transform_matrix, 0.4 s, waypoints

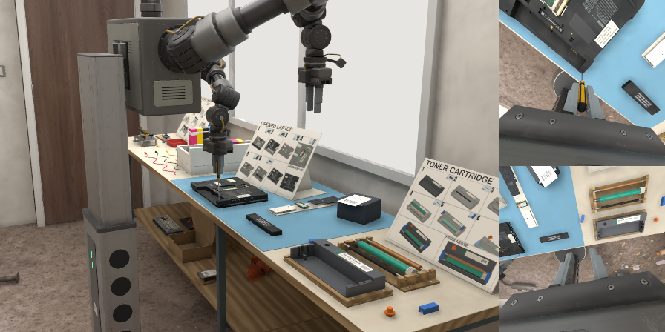R 449 -290 1242, 0 0 -100, -1 -100 0, 30. L 349 175 953, 0 0 -100, 42 -91 0, 14. Base. Camera -498 -1609 1457, 47 85 -24, 88 -48 0
right matrix: 1.000 -0.005 0.001 0.449 -0.005 -1.000 -0.001 -0.290 0.001 0.001 -1.000 1.242; gripper: 0.030
left matrix: 0.907 0.421 0.003 0.349 0.421 -0.907 -0.004 0.175 0.001 0.005 -1.000 0.953; gripper: 0.014
base: 0.000 0.000 0.000

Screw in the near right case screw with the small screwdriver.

right matrix: 1.000 -0.005 0.001 0.449 -0.005 -1.000 -0.001 -0.291 0.001 0.001 -1.000 1.242
left matrix: 0.990 0.141 0.005 0.348 0.141 -0.990 -0.001 0.175 0.005 0.002 -1.000 0.950; gripper: 0.000
